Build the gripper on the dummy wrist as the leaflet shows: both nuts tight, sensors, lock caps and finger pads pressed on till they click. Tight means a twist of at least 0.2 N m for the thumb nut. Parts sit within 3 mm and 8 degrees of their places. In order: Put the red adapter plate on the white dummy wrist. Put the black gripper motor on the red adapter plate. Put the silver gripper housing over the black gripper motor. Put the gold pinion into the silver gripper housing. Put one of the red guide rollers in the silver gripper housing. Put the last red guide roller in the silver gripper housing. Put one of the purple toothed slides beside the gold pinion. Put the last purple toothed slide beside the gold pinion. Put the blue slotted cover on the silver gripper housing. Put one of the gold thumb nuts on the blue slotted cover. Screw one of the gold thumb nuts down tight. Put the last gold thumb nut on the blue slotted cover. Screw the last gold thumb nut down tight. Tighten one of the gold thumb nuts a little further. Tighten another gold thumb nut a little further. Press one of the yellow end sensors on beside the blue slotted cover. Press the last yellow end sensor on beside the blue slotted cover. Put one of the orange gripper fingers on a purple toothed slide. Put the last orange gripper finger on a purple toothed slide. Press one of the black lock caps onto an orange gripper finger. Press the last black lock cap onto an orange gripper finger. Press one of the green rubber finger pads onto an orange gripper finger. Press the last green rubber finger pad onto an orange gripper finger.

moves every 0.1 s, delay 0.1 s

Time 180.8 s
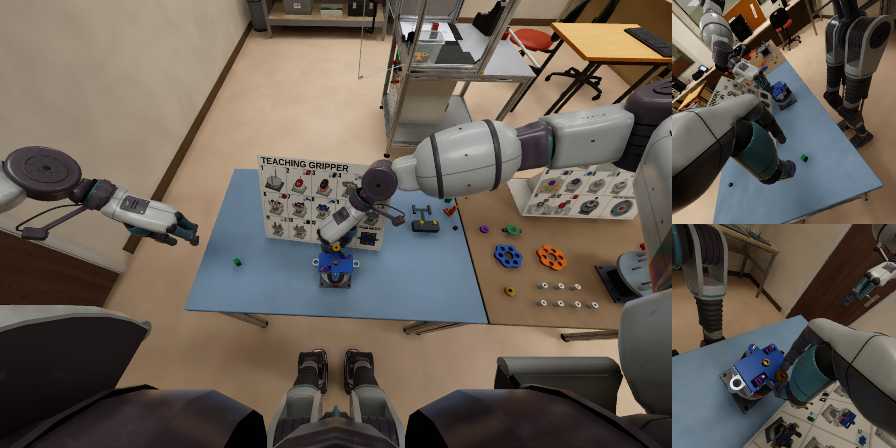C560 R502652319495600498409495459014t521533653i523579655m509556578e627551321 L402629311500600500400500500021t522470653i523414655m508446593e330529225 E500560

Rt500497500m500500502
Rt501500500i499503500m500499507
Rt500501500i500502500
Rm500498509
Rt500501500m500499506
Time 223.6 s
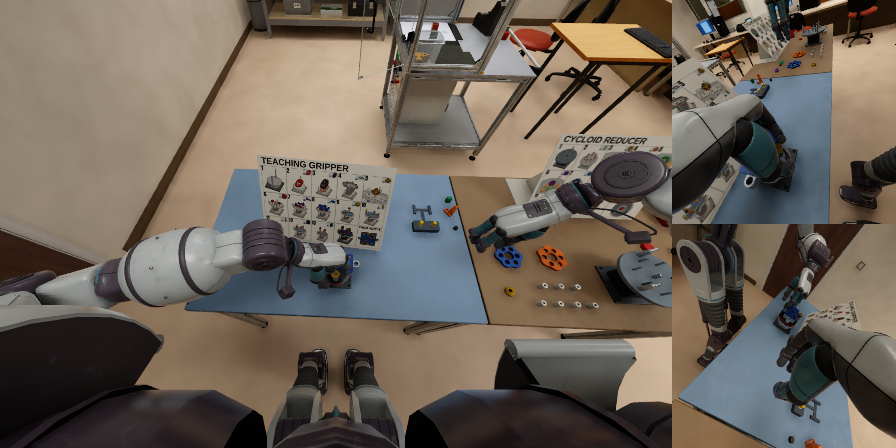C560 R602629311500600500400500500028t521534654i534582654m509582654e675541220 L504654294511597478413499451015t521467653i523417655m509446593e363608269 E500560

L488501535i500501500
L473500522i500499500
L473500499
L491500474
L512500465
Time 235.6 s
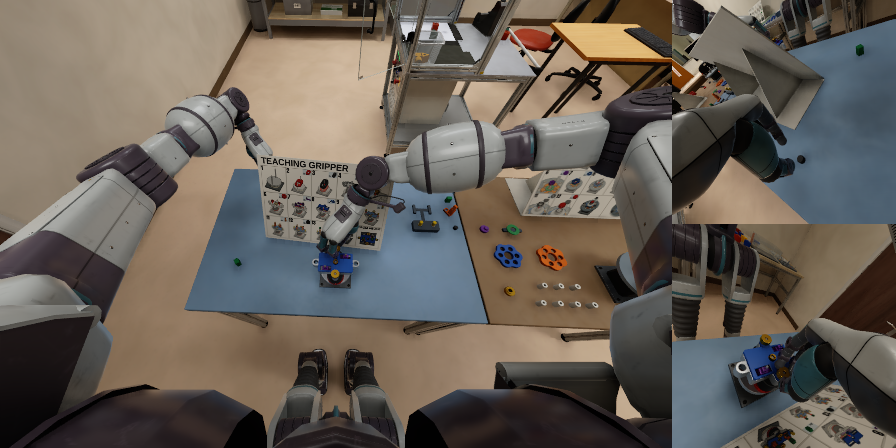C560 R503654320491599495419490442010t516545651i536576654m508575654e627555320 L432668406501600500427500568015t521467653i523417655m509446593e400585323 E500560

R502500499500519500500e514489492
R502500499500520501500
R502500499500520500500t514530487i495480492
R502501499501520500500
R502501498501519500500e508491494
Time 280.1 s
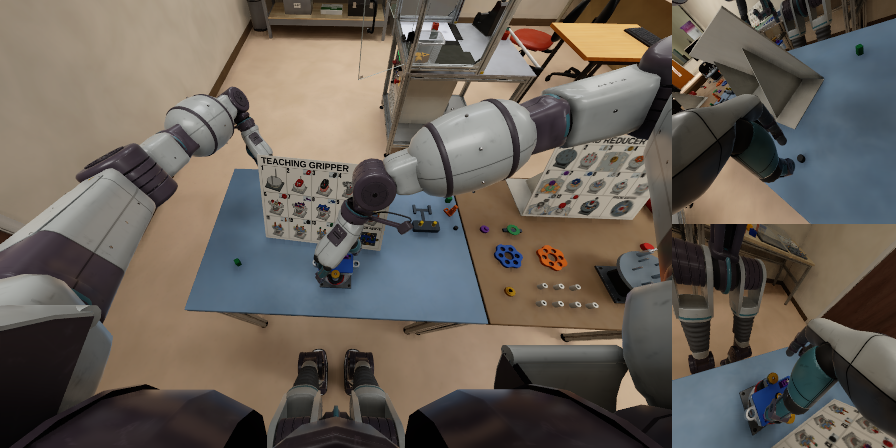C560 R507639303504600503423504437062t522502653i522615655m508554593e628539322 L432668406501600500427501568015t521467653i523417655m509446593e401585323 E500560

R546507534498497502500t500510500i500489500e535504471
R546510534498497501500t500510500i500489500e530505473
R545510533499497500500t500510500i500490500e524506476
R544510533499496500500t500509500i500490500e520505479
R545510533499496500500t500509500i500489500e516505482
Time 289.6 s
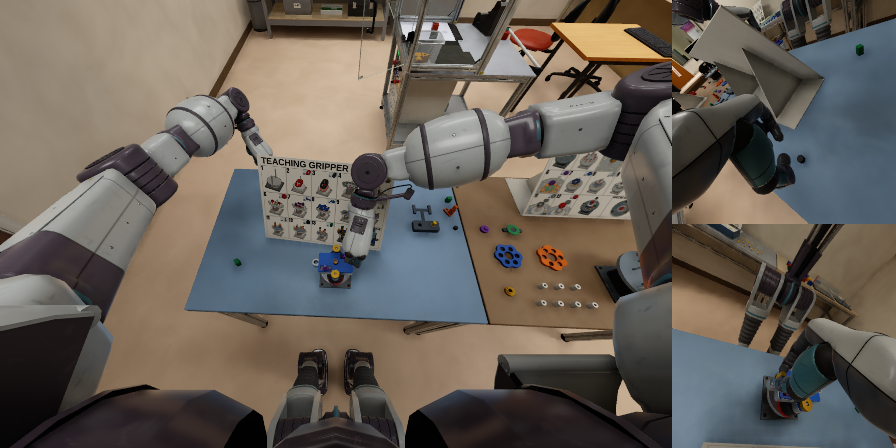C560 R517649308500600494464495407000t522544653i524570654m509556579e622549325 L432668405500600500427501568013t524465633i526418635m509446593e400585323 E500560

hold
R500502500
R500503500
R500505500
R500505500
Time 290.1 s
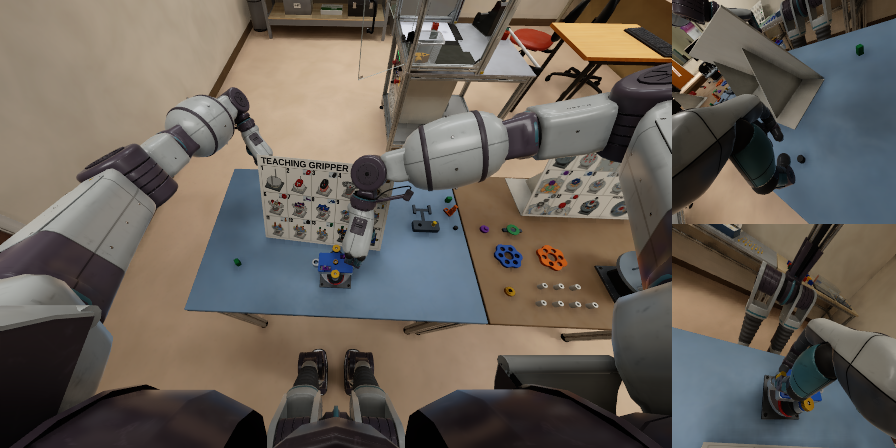C560 R517650308500600494464495407000t522544653i524570654m509556579e622550325 L432668405500600500427501568013t524465633i526418635m509446593e400585323 E500560

R500500500
hold
hold
hold
hold
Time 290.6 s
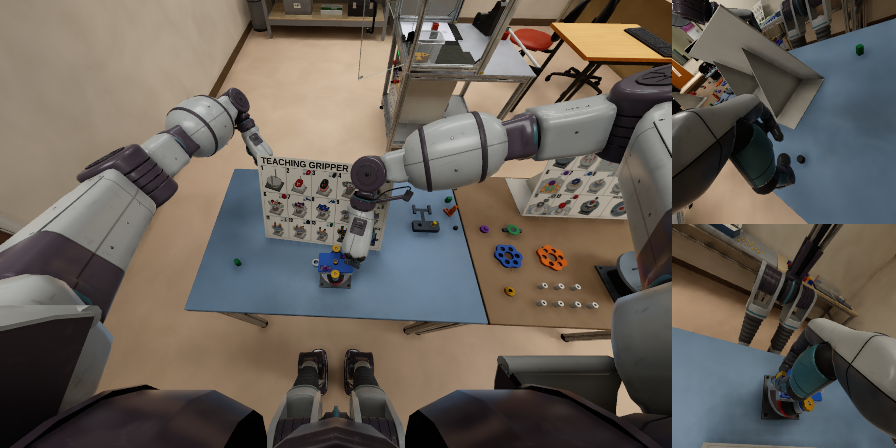C560 R517650308500600494464495407000t523544653i524571654m509556579e622550325 L432668405500600500427501568013t524465633i526418635m509446593e400585323 E500560

hold
hold
R500501500500500499500
R500503500t504522492
R500505500
R500507500
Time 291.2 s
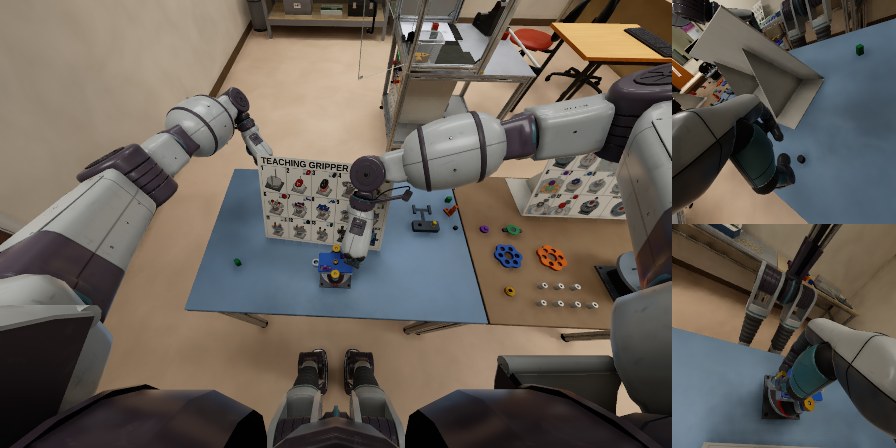C560 R517651309501600494464495407000t522544652i524571654m509556579e621550325 L432668406501600500427501568013t524465633i526418635m509446593e400585324 E500560

R501500500
hold
R501500501
hold
hold
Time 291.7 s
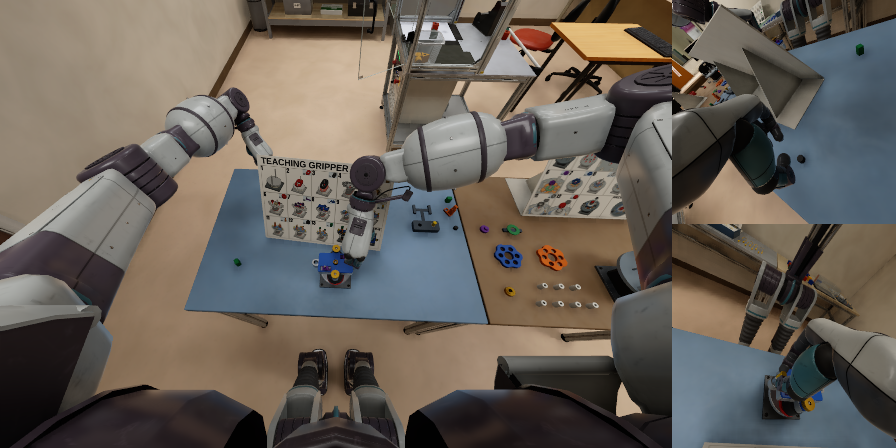C560 R517650308501600494464495407000t522544652i524571654m509556579e621550325 L432668405500600500427500568013t524465633i526418635m509446593e400585323 E500560

hold
R500499499
R500497499
R499496500
hold
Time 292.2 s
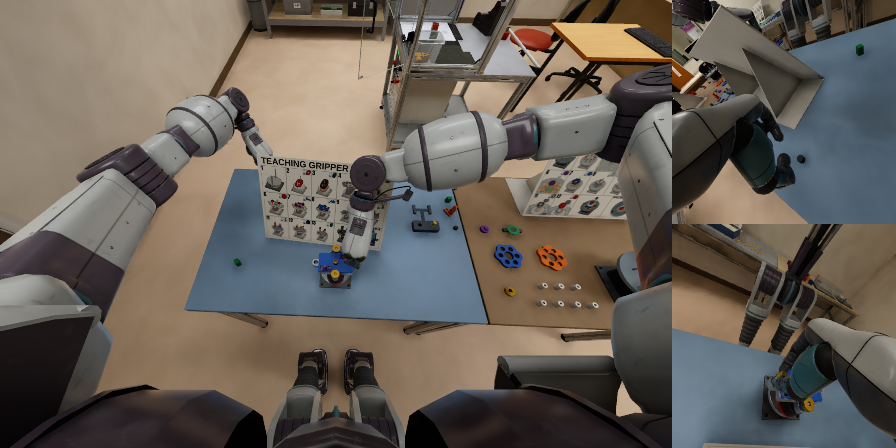C560 R517649308501600494464495407000t522544652i524571654m509556579e622550325 L432668405500600500427501568013t524465633i526418635m509446593e400585323 E500560

hold
hold
hold
R500500499500500501500
R500501498500500503500
R500502498501500504500
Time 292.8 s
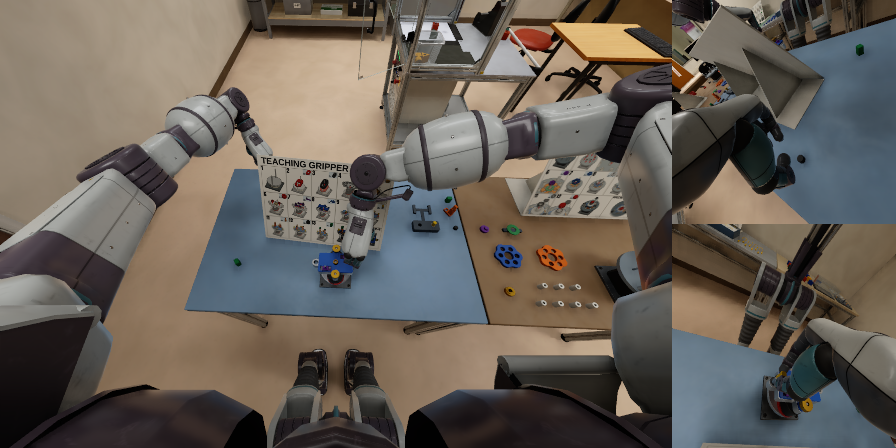C560 R517649308499600495464494407000t522544652i524571654m509556579e623550324 L432668405501600500427501568013t524465633i526418635m509446593e400585323 E500560

R500503499
R500502500
R500502500
R500503500
R500504500
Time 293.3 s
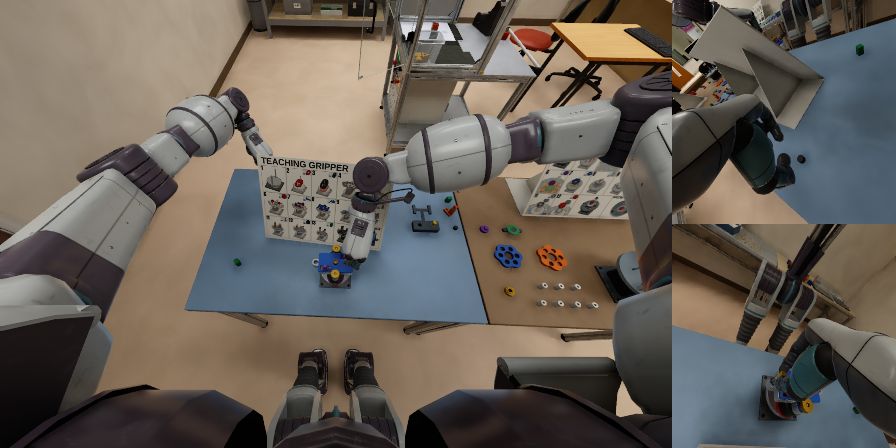C560 R517651308497600495464494407000t522544652i524571654m509556579e624551323 L432668405501600500427501568013t524465633i526418635m509446593e400585323 E500560

R500505500
R500506500
R500506500
R500505500
R500504500
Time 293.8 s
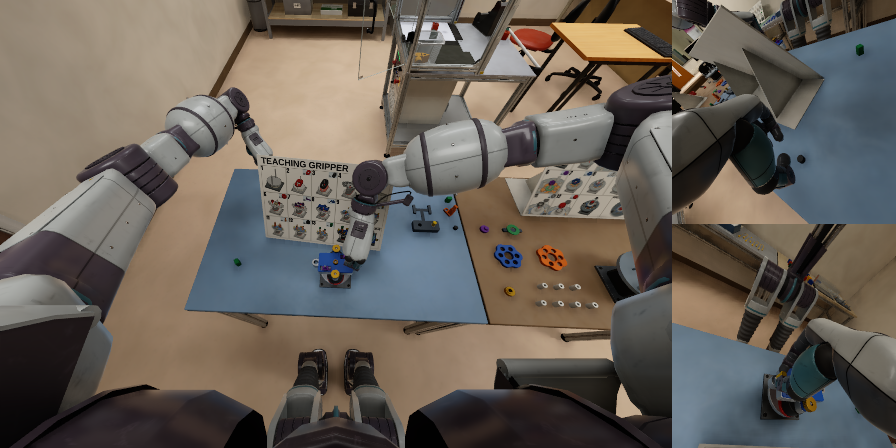C560 R517653308497600495464494407000t522544652i524571654m509556579e623553323 L432668405500600500427501568013t524465633i526418635m509446593e400585323 E500560

R500503500
R500502500e498498502
R500502500
hold
R500502500
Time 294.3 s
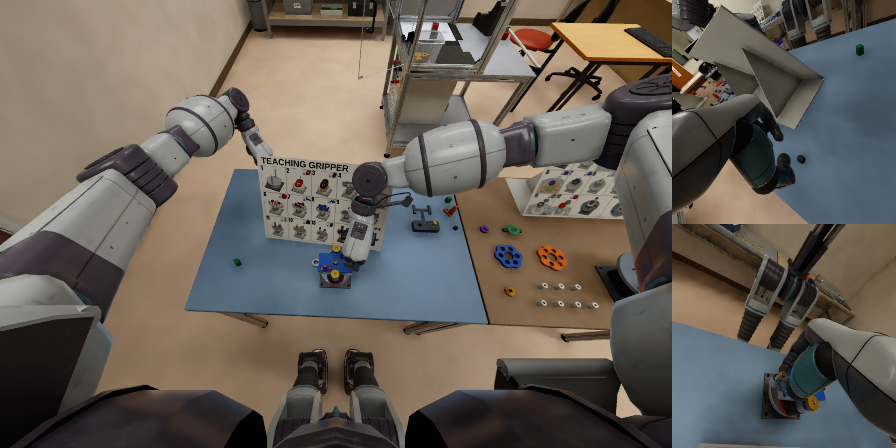C560 R517654308497600495464495407000t522544652i524571654m509556579e623553324 L432668405500600500427501568013t524465633i526418635m509446593e400585323 E500560

R500502499
R500503499
R500500500
hold
hold
hold
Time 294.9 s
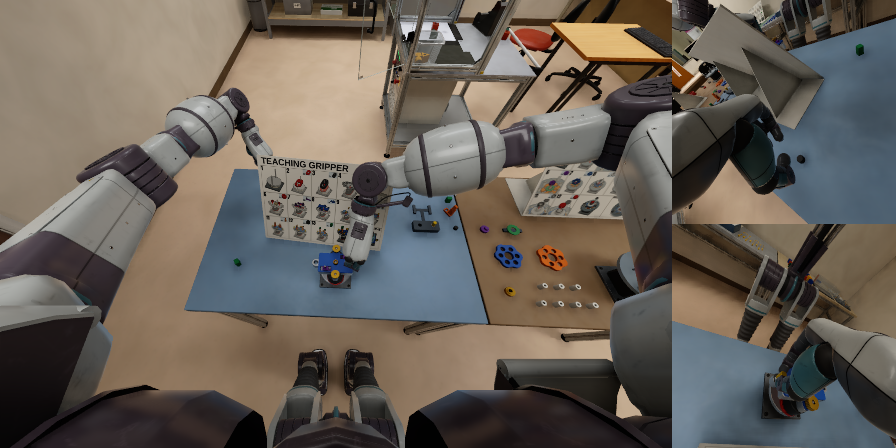C561 R517654308497600495464494407000t522544653i524571654m509556579e623553324 L432668405500600500427501568013t524465633i526418635m509446593e400585323 E500560

hold
hold
Rt504519494i503483494
R500500499t502508498i501493498
Rt500500499i500501500
Rt500500499
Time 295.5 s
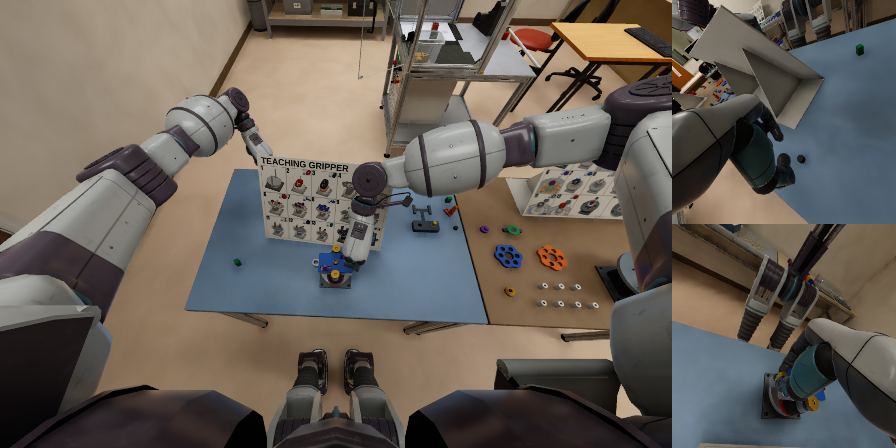C560 R517654308497600495464494407001t522542653i524571655m509556579e623553324 L432668405500600500427501568013t524465633i526418635m509446593e400585323 E500560

Rt500500499i500501500
Rt501500500i500501500
Rt501499500i500503500
Rt501495500i499508500m500500502
Rt500493500i498510500m500499506
Rt499495500m500497507
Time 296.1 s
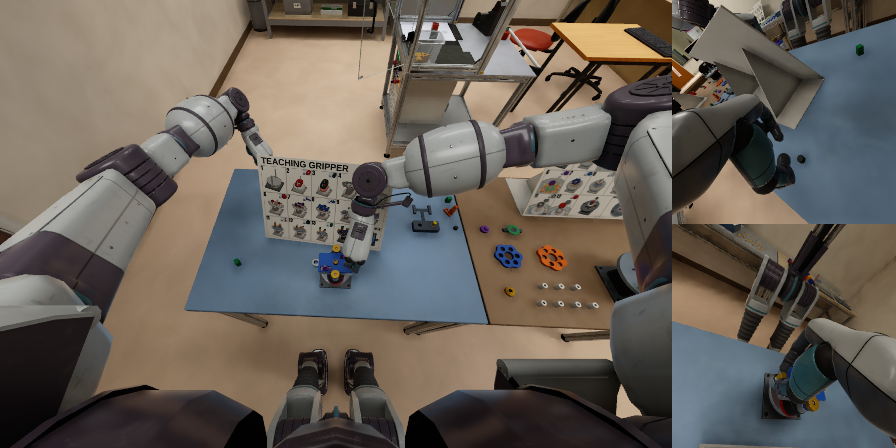C560 R517654308497600495464494407011t522536653i523580654m509555582e623553324 L432668405500600500427501568013t524465633i526418635m509446593e400585323 E500560

Rt499498501i499505501m500499508
Rm500501505
R500499500m500501505
R500497500
R500494500i500499500m500500503
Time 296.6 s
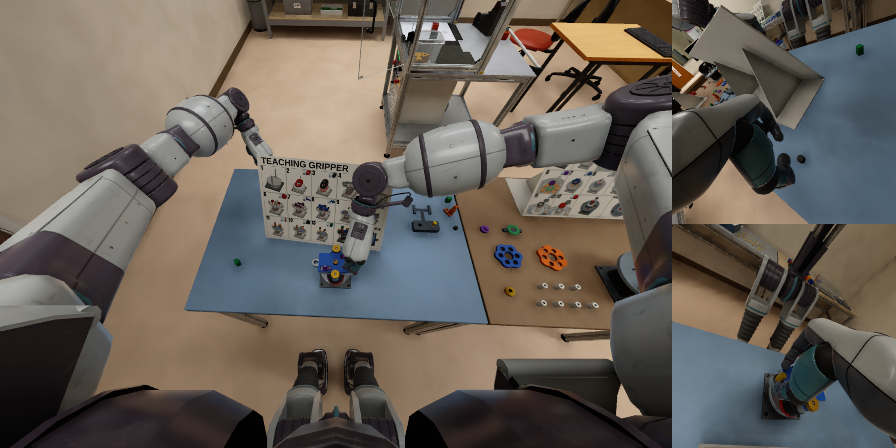C560 R517653308497600495464494407013t521535654i523583655m509554591e623553323 L432668405500600500427501568013t524465633i526418635m509446593e400585323 E500560

R499489501i500498500m500500503
R500483501m500500502
R503477502500503500500
R508474505499507500500e516483490
R521482513499511500500e527485481
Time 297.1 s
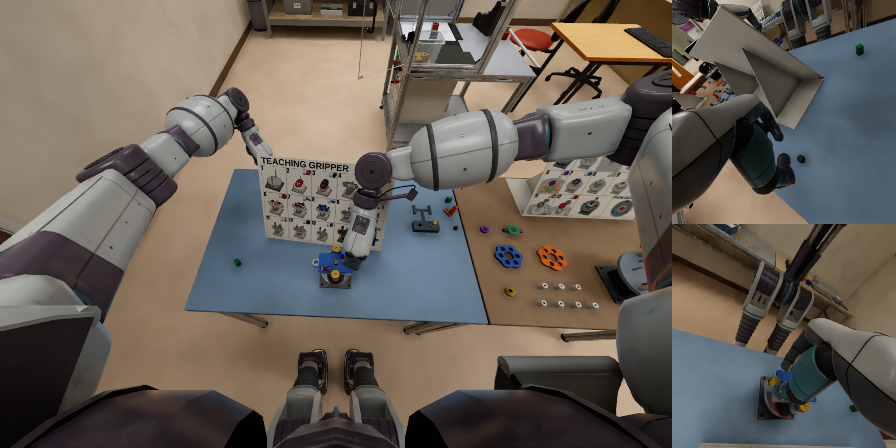C560 R519643309496600495458494409012t521535654i523582655m509554593e627548321 L432668405501600500427501568013t524465633i526418635m509446593e400585323 E500560

R535494521499514500500e536491471
R544506525499516500500e540499465
R546511528500517499500e537501464
R546514528500517499500e532502465
R545514528499517499500e529502467
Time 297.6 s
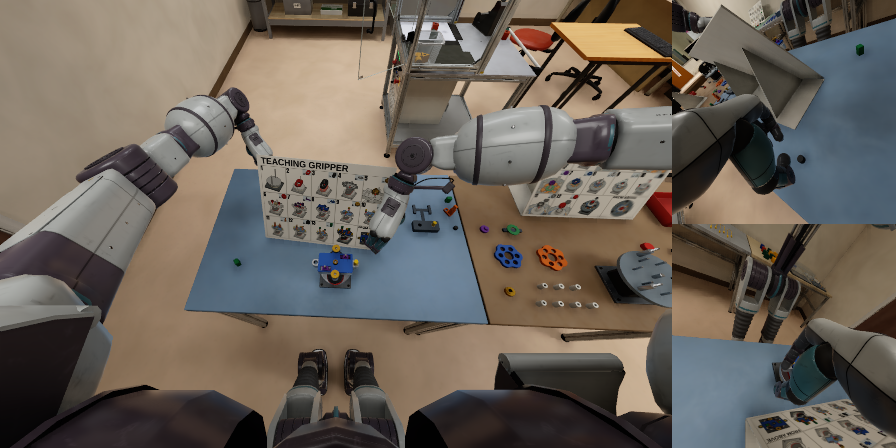C560 R538646322496600495436494423012t521535654i523582655m509554593e645546305 L432668405500600500427500568013t524465633i526418635m509446593e400585323 E500560

R545514527499517500500e525501469
R546515528500517500500e522502471
R546514528501517499500e520501472
R546514527500517499500e516503475
R545514527500517499500e514503478
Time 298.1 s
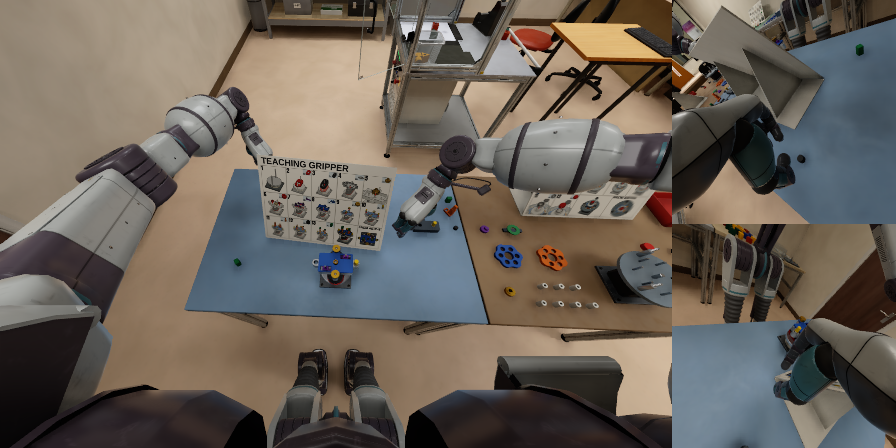C560 R562653336494600495416493446012t521535654i523582655m509554593e656547290 L432668405500600500427501568013t524465633i526418635m509446593e400585323 E500560

R545513529500517500500e512502480
R544515527500517500500e510504483
R543514526500516500500e508504485
R539513523501515499500e506503488
R533512520501513499500
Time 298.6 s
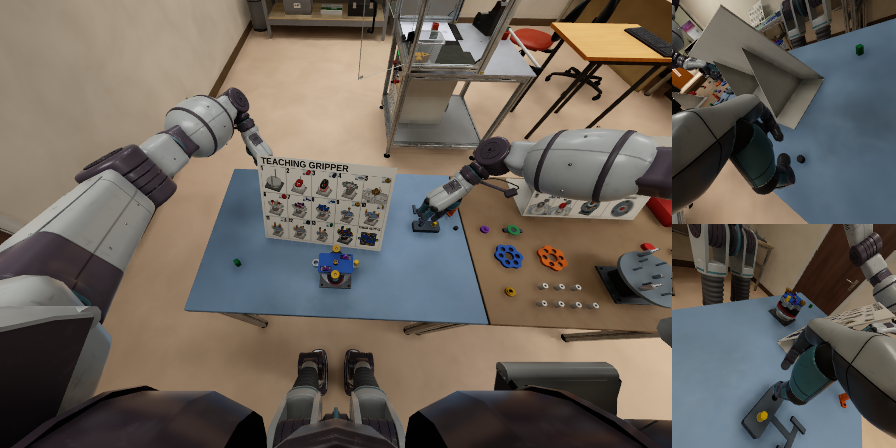C561 R586660350493600497403492475012t521535654i523582655m509554593e660549282 L432668405500600500427500568013t524465633i526418635m509446593e400585323 E500560

R524514514501509499500
R515514510500505500500
R507510505
hold
R500500500
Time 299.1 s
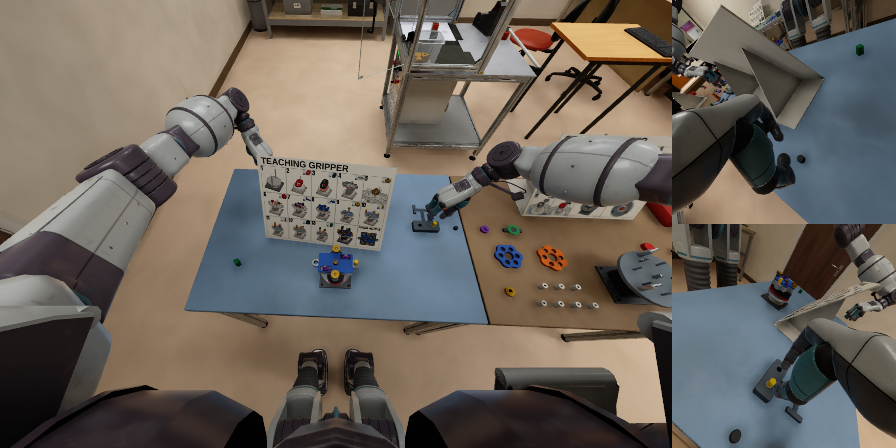C561 R592665354493600497402492481012t521535654i523582655m509554593e660552281 L432668405500600500427501568013t524465633i526418635m509446593e400585323 E500560

hold
hold
hold
R502509499
R503517497
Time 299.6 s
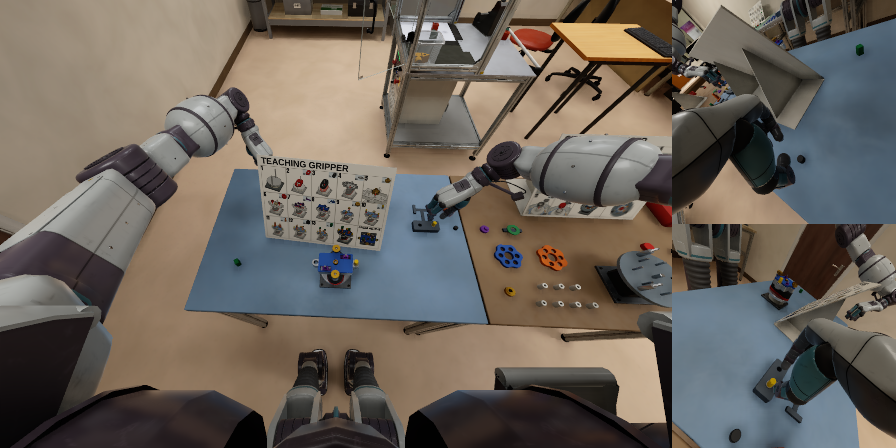C560 R592667354493600497402493481012t521535654i523582655m509554593e660552282 L432668405501600500427501568013t524465633i526418635m509446593e400585323 E500560

R502521497500499500500
R500516499501499500500e496505505
R500509500
hold
R500501499
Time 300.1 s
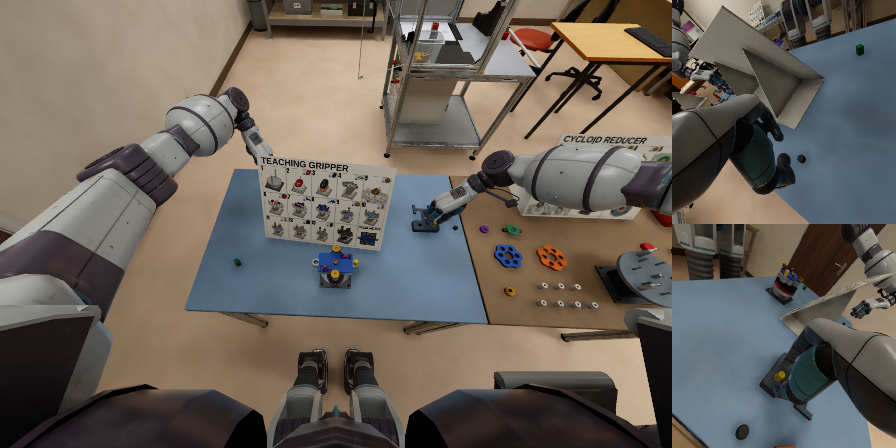C560 R593673354493600498402493480012t521535654i523582655m509554593e659555283 L432668406501600500427501568013t524465633i526418635m509446593e400585323 E500560

hold
Rt500503500i500496500
Rt500506500i501493500
Ri501493500
Rt500506500i501493500
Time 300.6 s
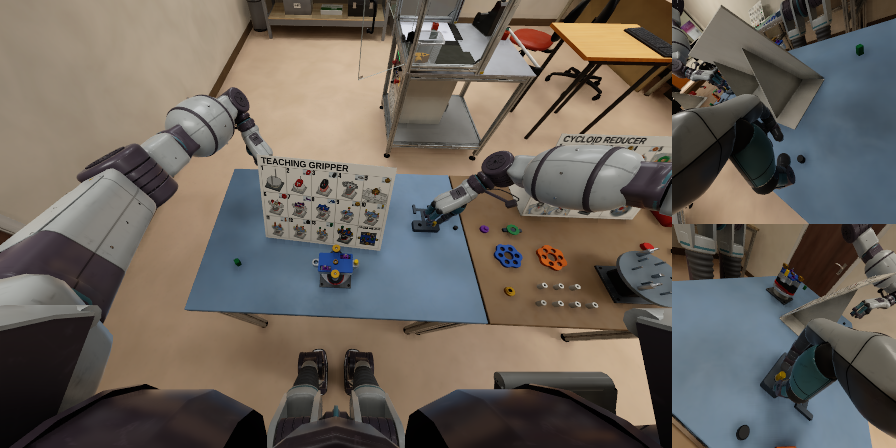C560 R592673353493600498402493480004t521540654i524575655m509554593e659555283 L432668405500600500427501568013t524465633i526418635m509446593e400585323 E500560

Rt500505500i501493500
Rt500505500i501493500
Rt500504498i501494498
Rt501513495i502486494m500500497
Rt503522492i504479491m500499496
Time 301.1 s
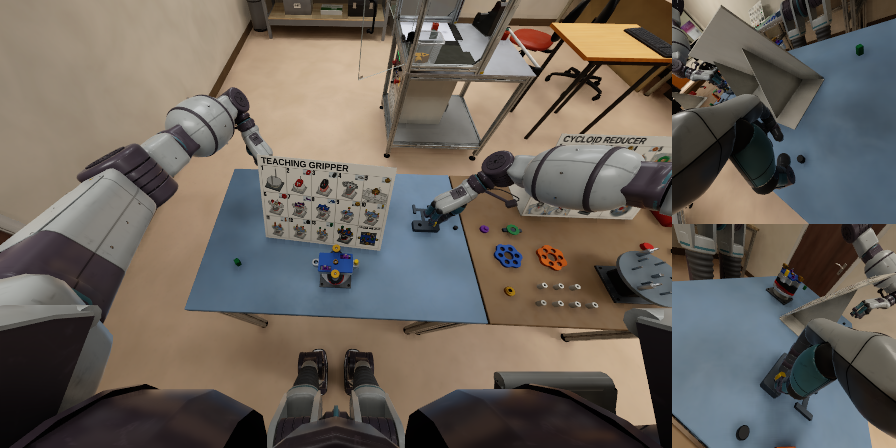C560 R593673353493600498402493480000t521542653i524570655m509554592e659555283 L432668405501600500427501568013t524465633i526418635m509446593e400585323 E500560

Rt503524491i504478490
Ri504478491m500500496
Rt504523492m500500496
Rm500500496
Rm500500496
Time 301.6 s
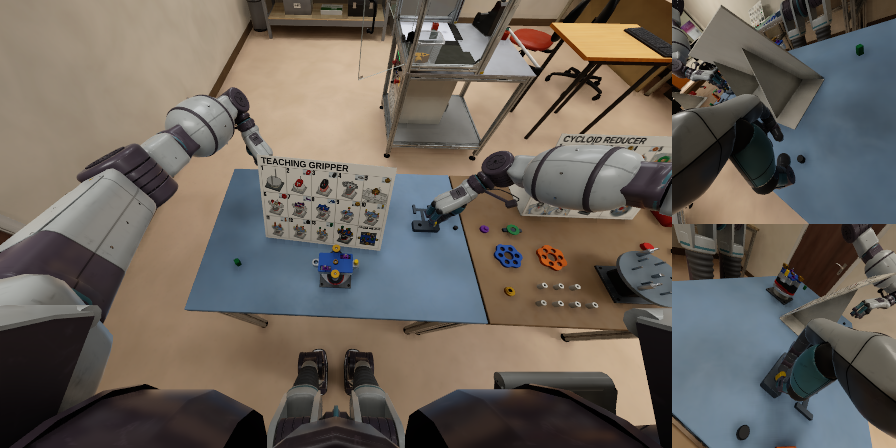C560 R593673353493600498402493480000t520544653i527570655m509554585e659555283 L432668406500600500427501568013t524465633i526418635m509446593e400585323 E500560

hold
Rt505522492m500500496
hold
R500498500t506522492m500501497
R500497500
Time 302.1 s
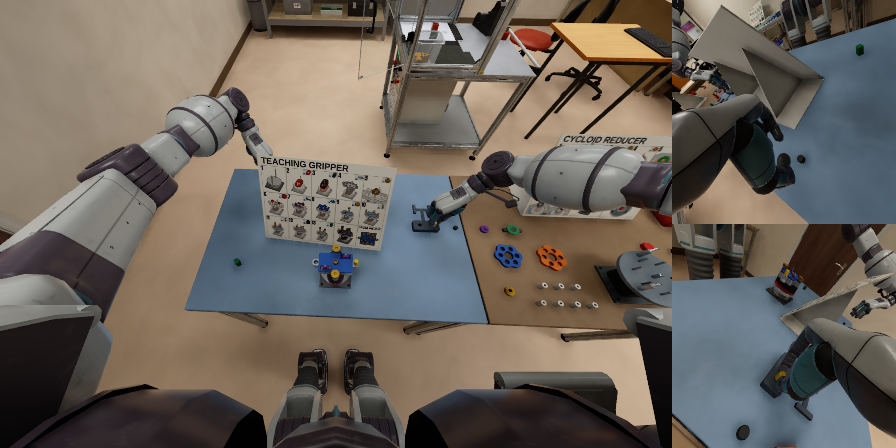C560 R592673353493600498402493480000t520544653i527570655m509554580e659555283 L432668405500600500427501568013t524465633i526418635m509446593e400585323 E500560

R500494500
R500491500m500501499
R500488500
R500486500
R500478500
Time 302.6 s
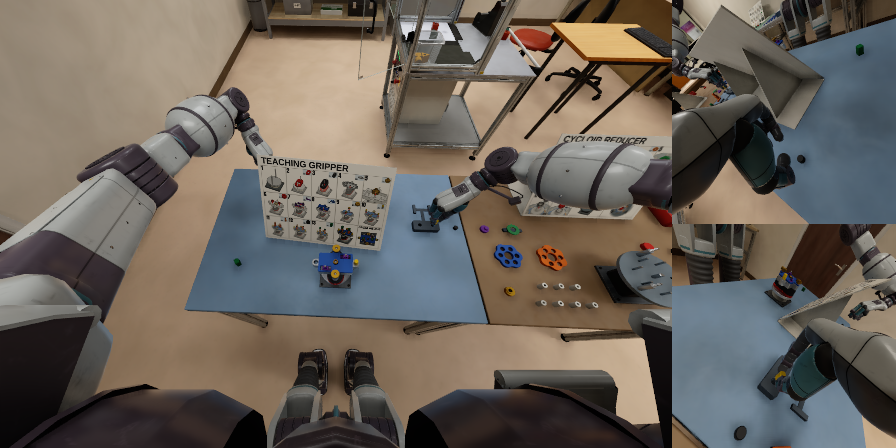C560 R593668353493600498402493480000t521544653i527570655m509555579e660553281 L432668406501600500427501568013t524465633i526418635m509446593e400585323 E500560

R499469500e506485493
R492459497500496500500t507522492e506481494
R482456493500492500500e503483498
R468463488499489500500e499488504
R457475484499487500500e494493512
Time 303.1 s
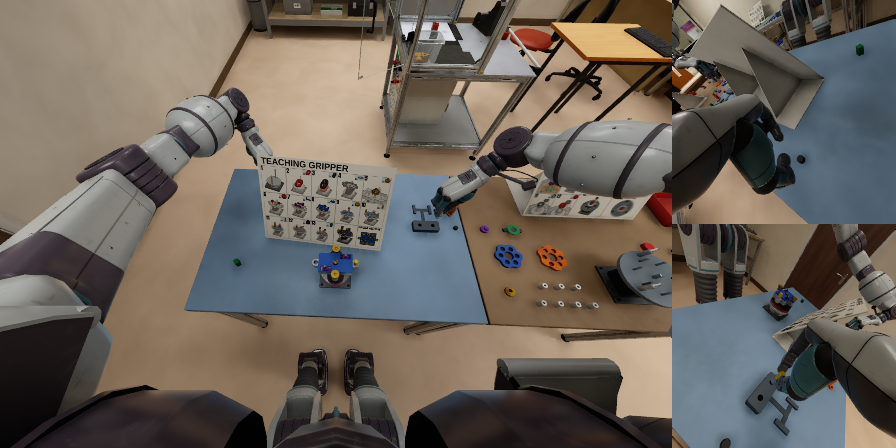C560 R583648350493600498405493469000t522544653i527570655m509556579e663545279 L432668406501600500427500568013t524465633i526418635m509446593e400585324 E500560

R450487480499486500500e490497520
R448493480500486500500e488499524
R448495479500486500500e485500526
R448495479500486500500e482501528
R448494479499487501500e480501530
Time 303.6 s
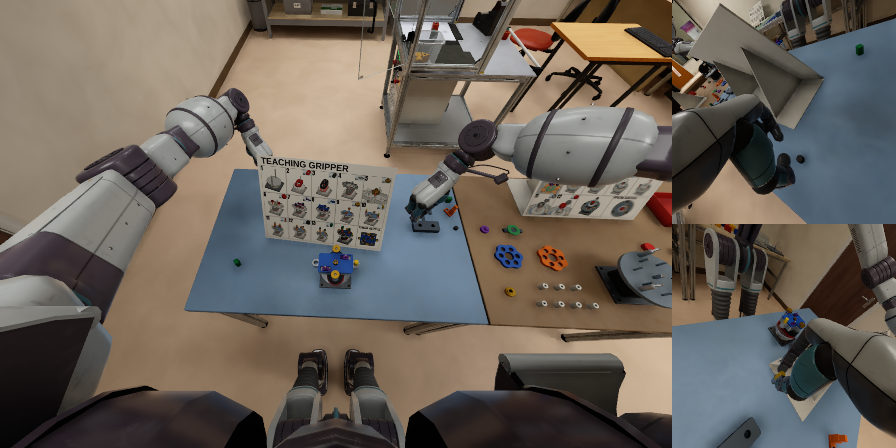C561 R557644339495600497416494447000t522544653i527570655m509556579e656544291 L432668406501600500427500568013t524465633i526418635m509446593e400585323 E500560

R447496478499487501500e477502533
R447497478499487501500e474503534
R447494480500486500500e471501535
R448494479500486500500t507523492e467501536
R448496478500487501500e464503537
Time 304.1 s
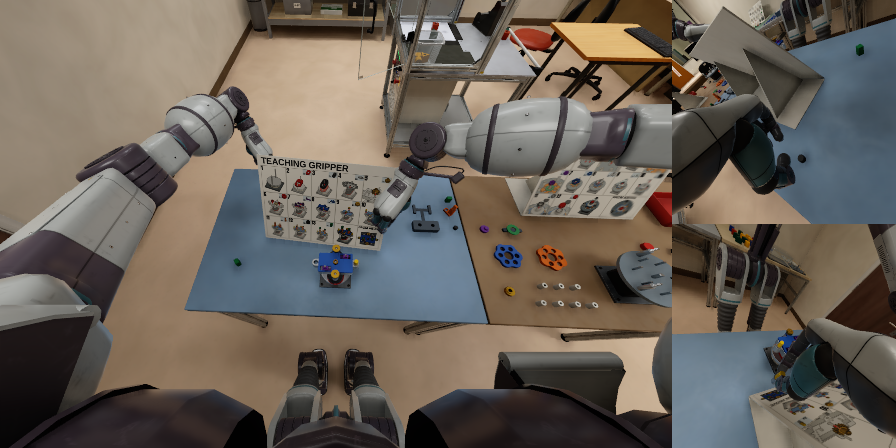C560 R532642329496600495429494430000t522544653i527570655m509556579e641545309 L432668406501600500427501568013t524465633i526418635m509446593e400585323 E500560

R448496479500487501500e462503536
R448495479500487501500e457503536
R447495479500486501500e453504535
R448495479500486501500e450504533
R449496479500487500500e448505531
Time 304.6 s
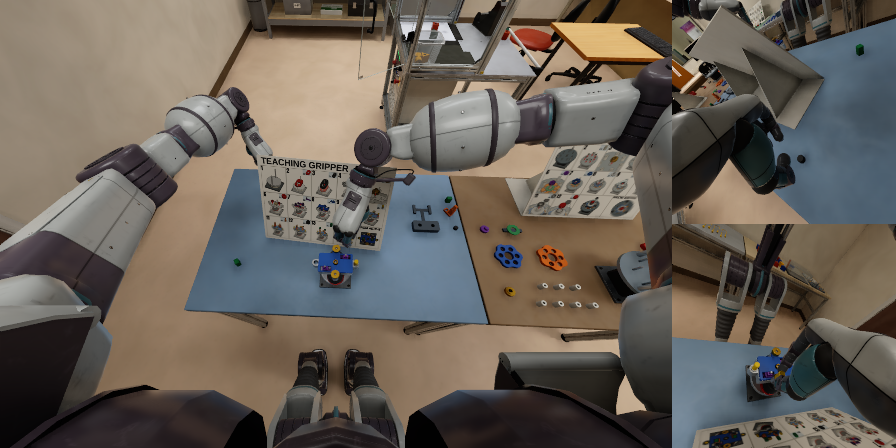C560 R506640318497600494448493415000t523544653i527570655m509556579e619546327 L432668405501600500427501568013t524465633i526418635m509446593e400585323 E500560

R451498480500488500500e448506528
R457505482500489501500e452509523
R466512486500491501500e459512516
R480517492500495501500e474513508
R492518497
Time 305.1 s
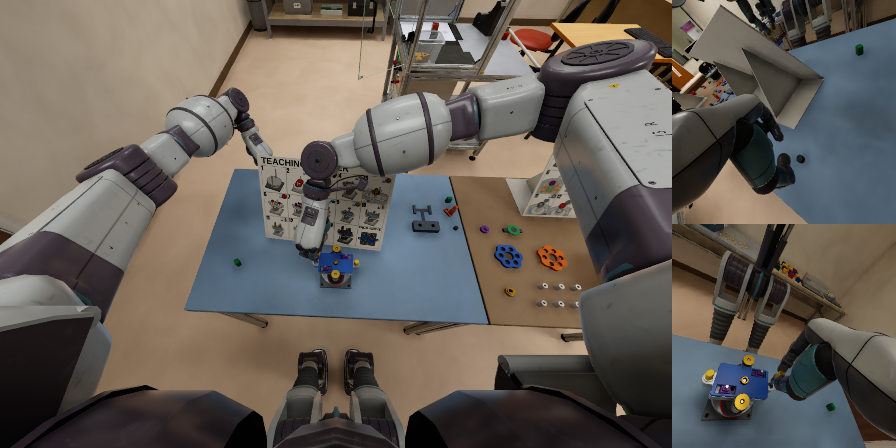C561 R486643310498600494464494407000t523544653i527570655m509556579e596551338 L432668405501600500427501568013t524465633i526418635m509446593e400585323 E500560

R500513499
hold
hold
R499500500
hold
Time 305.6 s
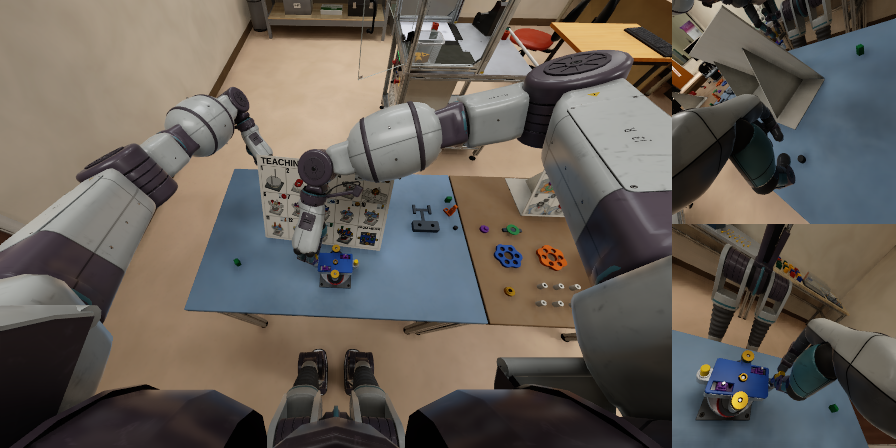C560 R486647310497600494464493407000t523544653i527570655m509556579e596553338 L432668405501600500427501568013t524465633i526418635m509446593e400585323 E500560

hold
hold
hold
R500502500501500499500
R499505501501500498500t507523492
R499505501
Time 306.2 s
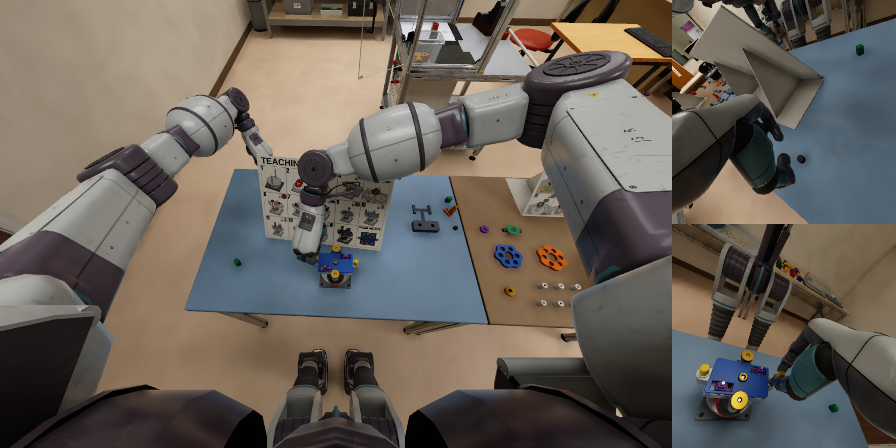C560 R485647310498600495463494407000t523544653i527570655m509556579e594553338 L432668405500600500427500568013t524465633i526418635m509446593e400585323 E500560

R499504501500500499500
R500504500
R500503500
R500503500
R500502500
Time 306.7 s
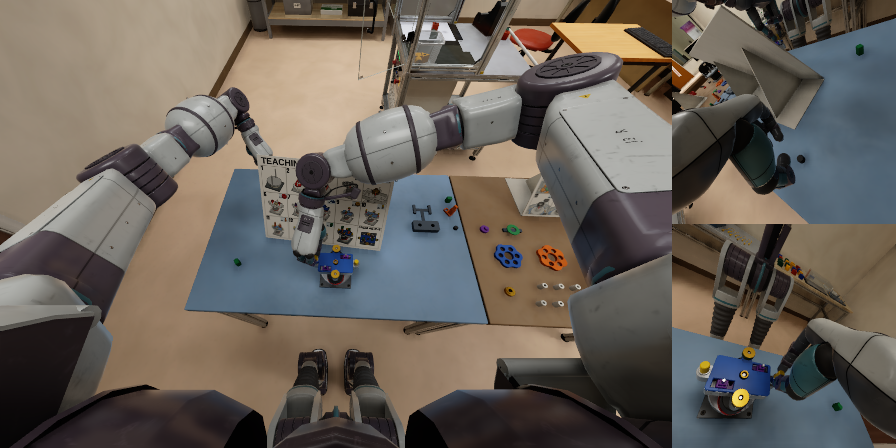C560 R485650310499600495463495407000t525544653i527570655m509556579e594554338 L432668405500600500427501568013t524465633i526418635m509446593e400585323 E500560

R500503500
R500504500
R501505500
R500500500
hold
